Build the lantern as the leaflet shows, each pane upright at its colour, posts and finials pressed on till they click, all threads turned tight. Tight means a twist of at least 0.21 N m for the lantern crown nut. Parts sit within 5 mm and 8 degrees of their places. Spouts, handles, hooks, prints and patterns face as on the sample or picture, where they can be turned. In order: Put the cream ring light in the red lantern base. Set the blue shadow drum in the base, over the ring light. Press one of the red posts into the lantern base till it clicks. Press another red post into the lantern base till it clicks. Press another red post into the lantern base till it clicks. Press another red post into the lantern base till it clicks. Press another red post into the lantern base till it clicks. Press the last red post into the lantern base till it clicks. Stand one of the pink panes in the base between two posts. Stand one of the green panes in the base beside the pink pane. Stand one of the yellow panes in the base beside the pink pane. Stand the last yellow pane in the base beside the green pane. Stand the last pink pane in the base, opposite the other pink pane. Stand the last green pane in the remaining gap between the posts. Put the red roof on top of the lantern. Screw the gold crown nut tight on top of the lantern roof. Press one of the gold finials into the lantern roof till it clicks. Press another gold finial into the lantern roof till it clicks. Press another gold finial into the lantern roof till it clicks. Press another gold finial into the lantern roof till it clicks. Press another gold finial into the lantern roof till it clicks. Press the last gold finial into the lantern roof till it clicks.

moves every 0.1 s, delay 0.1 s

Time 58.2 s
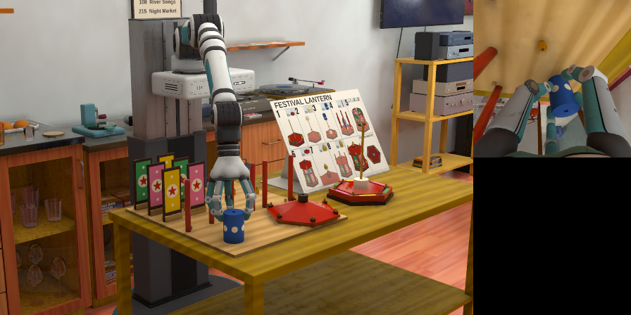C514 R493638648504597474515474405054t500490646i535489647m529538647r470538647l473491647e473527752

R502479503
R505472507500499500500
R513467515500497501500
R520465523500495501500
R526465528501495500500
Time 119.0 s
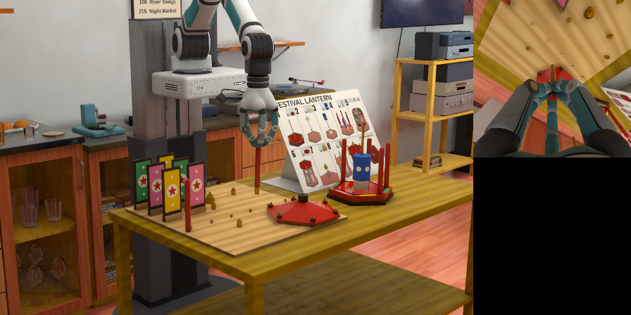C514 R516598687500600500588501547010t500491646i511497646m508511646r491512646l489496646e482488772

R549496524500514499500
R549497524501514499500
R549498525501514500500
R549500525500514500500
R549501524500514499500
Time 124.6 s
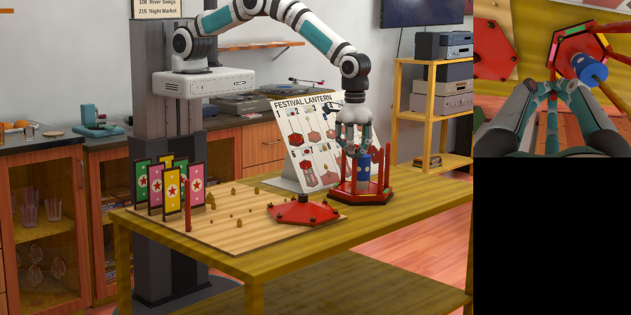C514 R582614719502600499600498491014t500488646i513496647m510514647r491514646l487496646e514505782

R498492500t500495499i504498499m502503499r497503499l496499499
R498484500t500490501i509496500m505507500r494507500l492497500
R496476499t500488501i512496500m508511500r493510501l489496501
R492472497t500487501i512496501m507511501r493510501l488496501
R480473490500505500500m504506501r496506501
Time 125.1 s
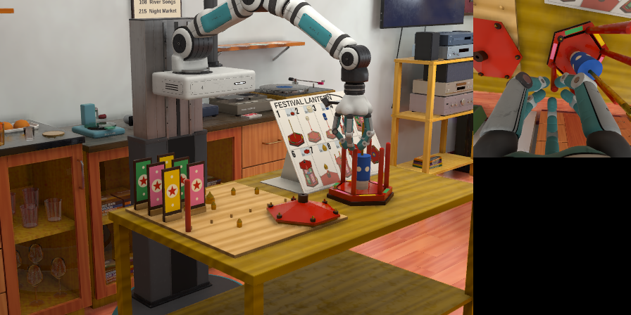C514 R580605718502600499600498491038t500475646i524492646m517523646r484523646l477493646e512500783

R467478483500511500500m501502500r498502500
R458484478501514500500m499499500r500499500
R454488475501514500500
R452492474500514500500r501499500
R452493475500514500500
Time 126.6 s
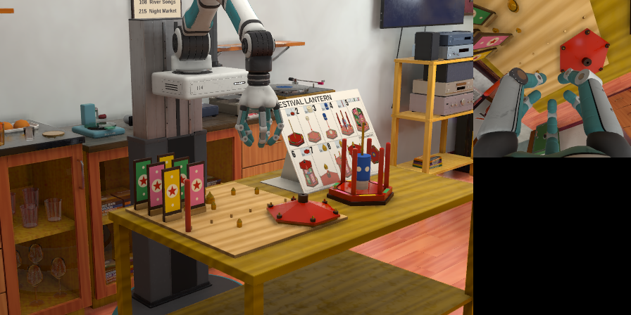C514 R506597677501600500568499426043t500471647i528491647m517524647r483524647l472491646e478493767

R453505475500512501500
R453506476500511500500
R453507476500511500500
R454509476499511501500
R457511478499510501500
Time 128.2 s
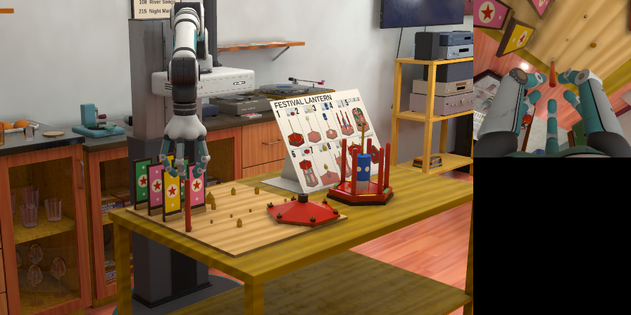C514 R464611654500600500543500409043t500471647i528491647m517524647r483524647l472491646e460519752

hold
hold
R501498502
R502498503
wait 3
R499505501t500503500i497501500m498498500r501498500l502501500
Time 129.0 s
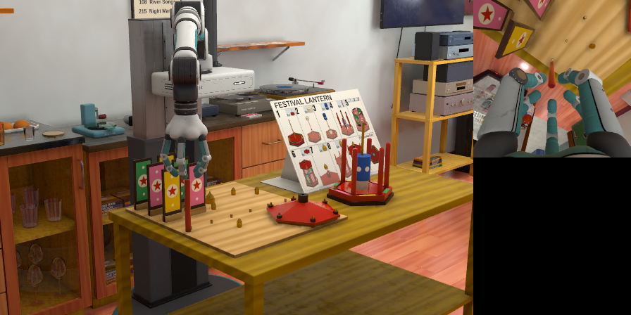C514 R465611655500600500543500410043t500471647i528491647m517524647r483524647l472491646e460518752

R499511501t500505500i495502500m497496500r503496500l505501500
R499515501t500505500m497496500
R500515501t500505500i495502500m497495500r503496500l505501500
R500511501t500505500i495502500m497495500r503496500l505502500
R500506501t500505500i495501500m497495500r503496500l505502500
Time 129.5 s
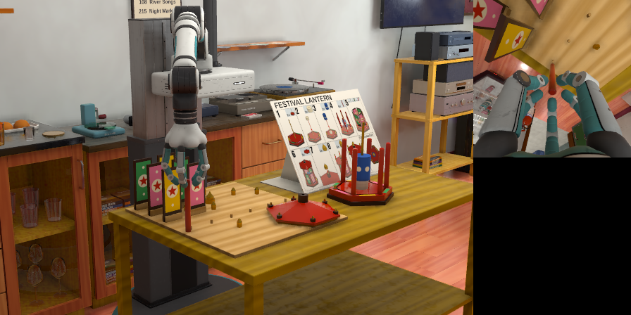C514 R465618654500600501543501409031t500477647i522493647m514519647r486520647l477492647e460523751

R500502502t500505500i494501500m497495500r503496500l505502500
Rt500505500i494502500m497495500r503496500l505502500
Rt500505500i494502500m496495500r503496500l505502500
Rt500505500i494502500m496495500r503495500l505502500
Rt500505500i494502500m496495500r503495500l505502500
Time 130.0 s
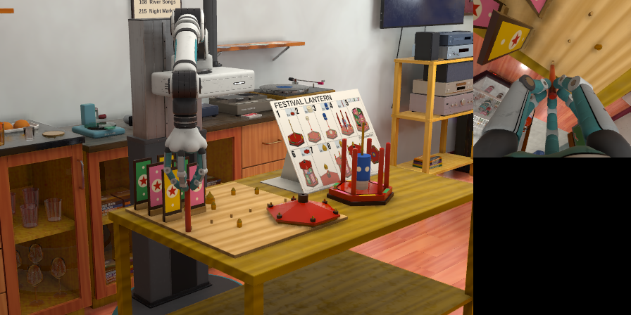C514 R465619654500600500543500409016t500485647i514495647m509512647r490514647l484495647e460523751

Rt500505500i494502500r503495500l506502500
Rt500504498i494502496m496494496r504495497l506502497
Rt500512493i483506488m489485488r511486489l517505489
Rt500519487i473509479m483477479r516478480l526508480
Rt500521486i471509477m482475477r518476478l529509477
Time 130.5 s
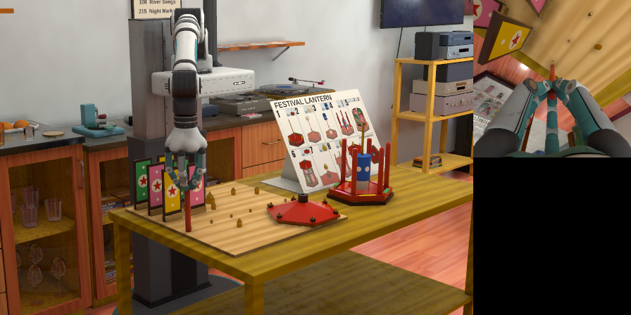C514 R465619654500600501543500409010t500488647i511496647m507510647r492511647l487496647e460523751

Rt500520486
R500496501r517477479l527509478
R500493501
R501489502
R505483506
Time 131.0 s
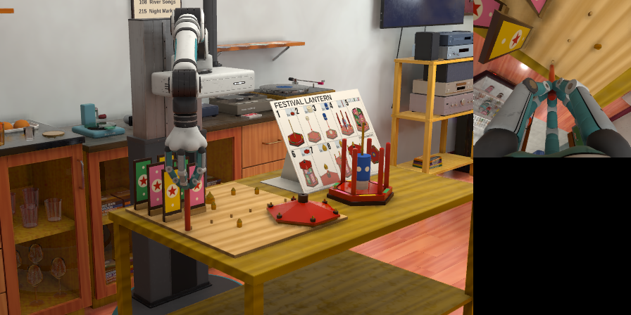C514 R465618654500600500543500409009t500488646i511497647m507510647r492511646l488496646e460522751

R511477510
R522476518
R532478526
R539482531
R541485532
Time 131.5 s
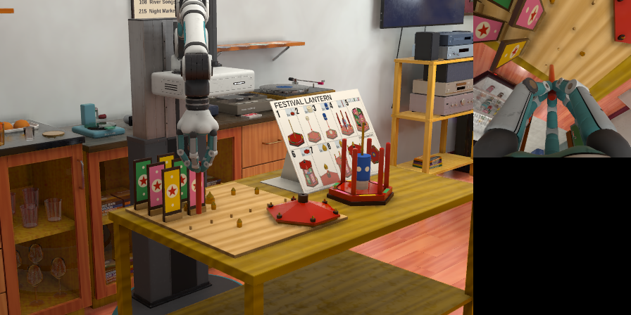C514 R476607663500600500543500409009t500488646i511497647m507510647r492511646l488496646e466503758

R541488532
R541490532
R541491533
R541492533
R541494533
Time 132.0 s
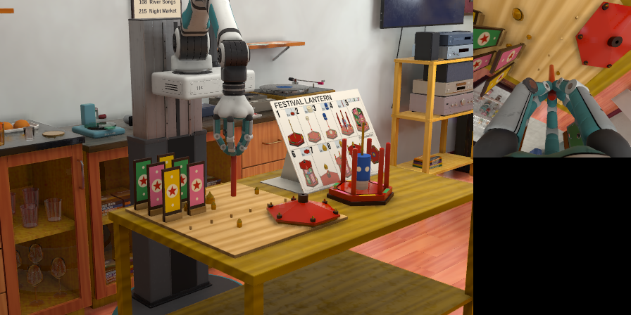C514 R499601681500600500542500409009t500488646i511497647m507510647r492511646l488496646e476490769

R542495532
R542495532
R541496533
R541497533l527510479
R541498532
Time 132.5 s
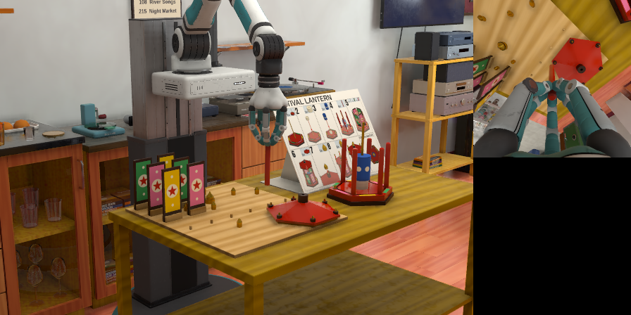C514 R523599698500600500542500409009t500488646i511497647m507510647r492511646l488496646e486483778

R541499532
R541500532
R541500532
R541502533
R541504532
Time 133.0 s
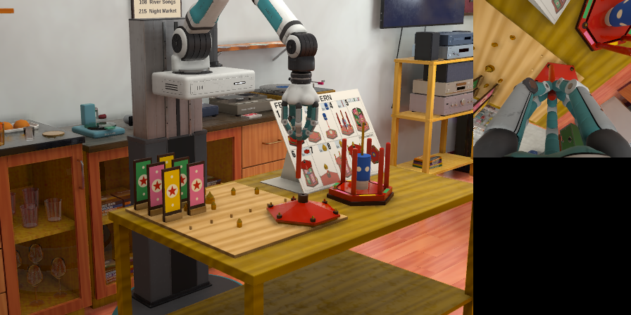C514 R546600716500600500542500409009t500489646i511497647m507510647r492511646l488496646e496482786

R540505531
R536507529
R532509526
R525510520
R518510515
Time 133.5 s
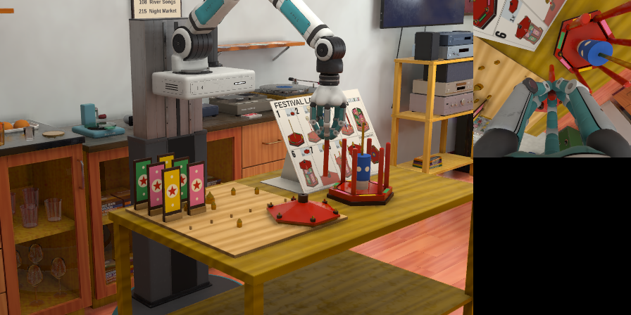C514 R567604732499600500543500410009t500489646i511497647m507510647r492511646l488496646e506486791

R511511509
R506509505
R501506502
R499503501
R499501501
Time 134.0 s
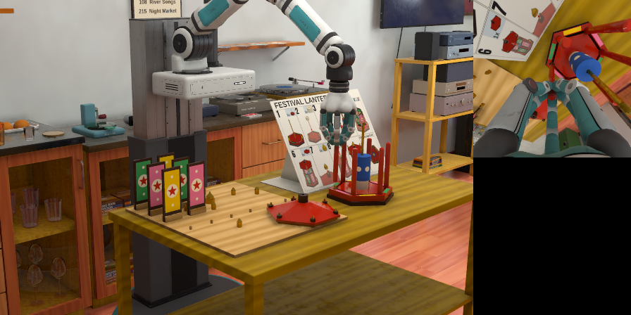C514 R572609736500600500542500409009t500489646i511497647m507510647r492511646l488496646e509488791

hold
hold
Ri473509478r516476478
hold
hold
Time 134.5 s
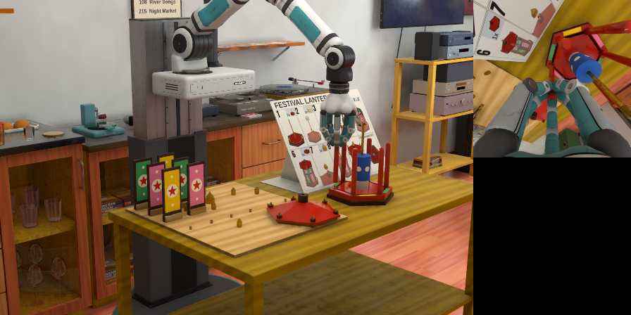C514 R572610736500600500543500409009t500489646i511497646m507510647r492511646l488496646e509488791

R497499499
R497499498
hold
hold
R498502501499500499500
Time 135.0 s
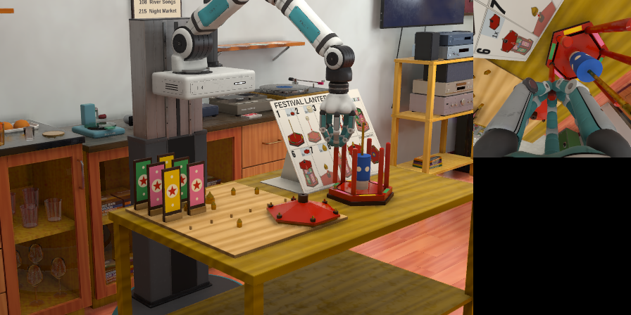C514 R572610735500600500543500410009t500489646i511497646m507510647r492511646l488496646e509488791

R498504502498500499500
R498504501
R498504501
R498505500
R499505500
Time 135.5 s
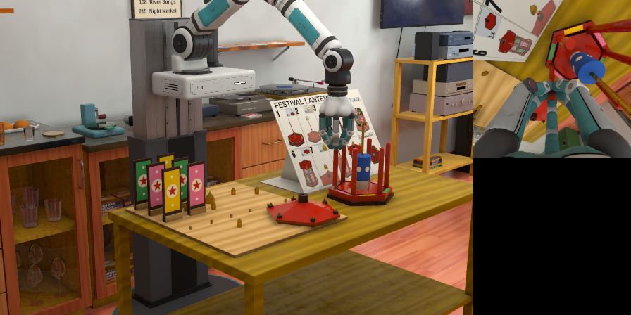C514 R571612736501600498542498409009t500489646i510497646m507510647r492511646l488496646e509489791

R498506501
R498507501
R499502500
hold
Ri473508480
hold
R498501500
R498505500
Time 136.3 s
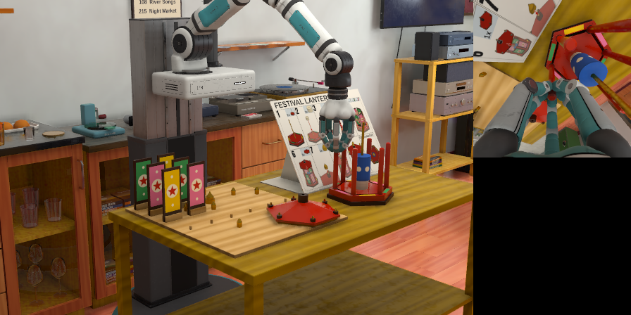C514 R572614736501600498543498410009t500489646i510497646m507510647r492511646l488496646e510490790

R498509501
R497512501
R497514501i472509478r517477479l528509479
hold
R497513500
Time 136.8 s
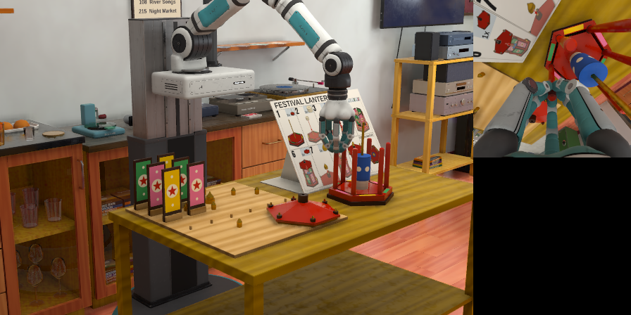C514 R572615736501600498543498410008t500489646i510497646m507510646r492511646l488496646e510490790

R497508500
R497503501
R497499500
R497497500
hold
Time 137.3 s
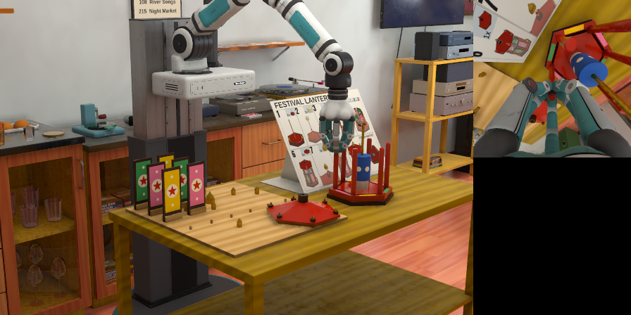C514 R572614736500600499543499410009t500488646i511497646m507510647r492511646l488496646e510490790

R498497500
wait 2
R498498500t500510494i485505490m490487490r509487491l515505491
R498500500t500500499i499500500m500499500r500499500l501500500
Rt500499500i501500500m500501500r500501500l499500500
hold
R498500500t500500499i500500499m500500499r500500499l500500499
R498498500t500499499i500500499m500500499r499500499l499500499
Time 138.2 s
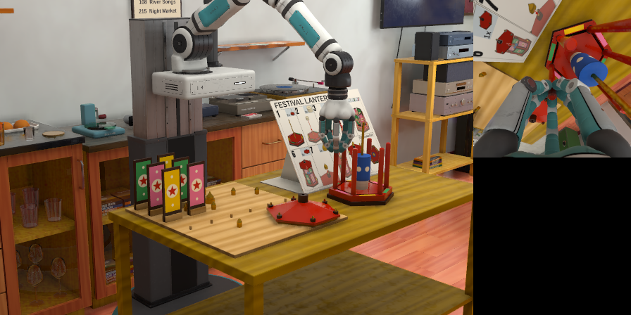C514 R571614736501600499543498410013t500486646i513496647m509512647r491513647l486495647e510490790

R498492501t500495499i504499499m502504499r497504499l495499499
R498483501t500490500i510497499m505508499r494508500l492497500
R497471501t500489501i513496499m508511499r493509500l490496500
R494463502t500489501i513496500m508510500r493510501l489496501
R485466506t500492501
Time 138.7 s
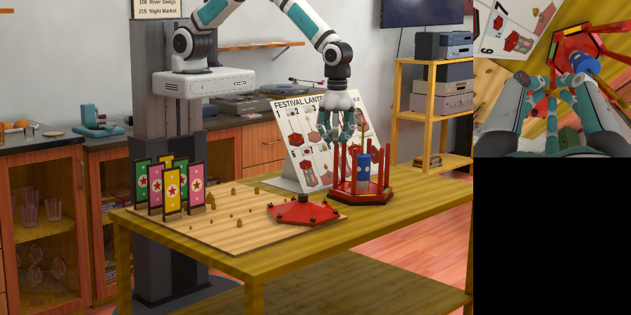C514 R570603736501600498543498410036t500474646i525492646m515521646r484521646l476492646e506484793

R478475510i504498501r498503501
R478492510t500498500r499501500
R482507508l499500500
R489513505
R495511502
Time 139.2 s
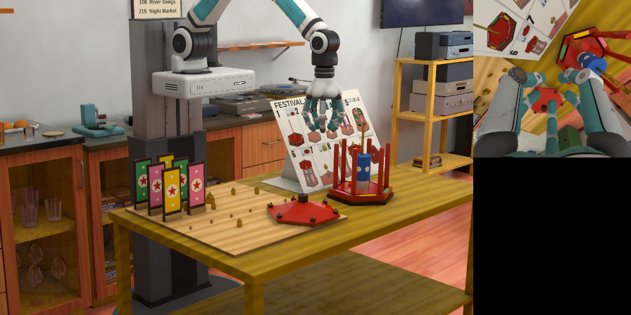C514 R561600741501600498543498410045t500469646i529490647m518525646r482525646l471491647e500477797

R498508501
R498505501
hold
hold
hold
R499497500
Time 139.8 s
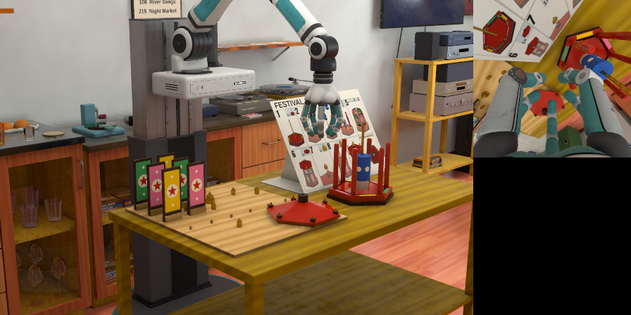C514 R561603741500600499543499410045t500469646i529490647m518525646r482525646l471491647e501478796

R499491500e500492500
R498484500e501485499
R498484500e501484499
R498490500e501491499
hold
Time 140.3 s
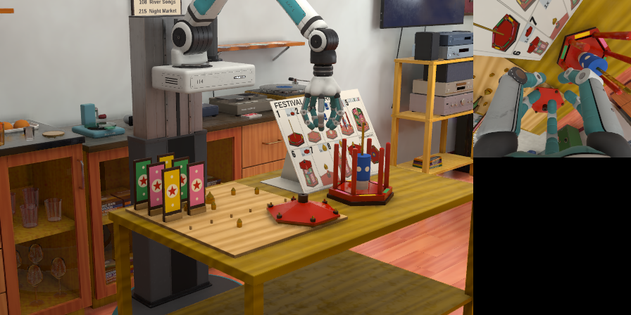C514 R561597741501600499543498410045t500469646i529490647m518525646r482525646l471491647e501472796

hold
hold
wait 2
B500503500
B500514500
B499528500
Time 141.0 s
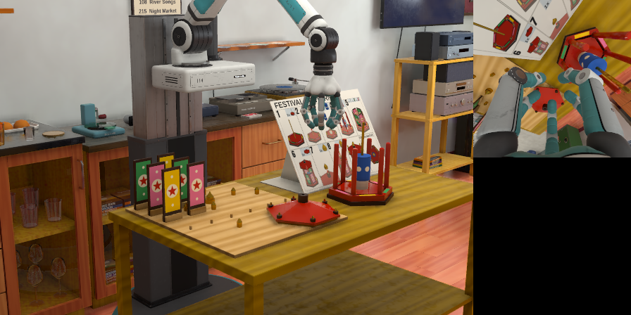C514 R561597741501600499543499410045t500469646i529490647m518525646r482525646l471491647e502472798

B498539500
B498540500
B499532500
B500517500
hold
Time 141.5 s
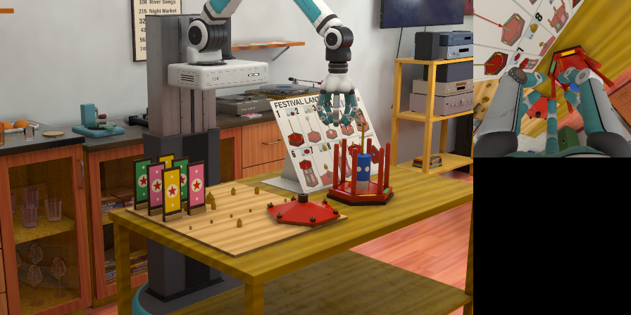C514 R576597755500600498543498410045t500469646i529490647m518525646r482525646l471491647e515472810

hold
hold
hold
hold
hold
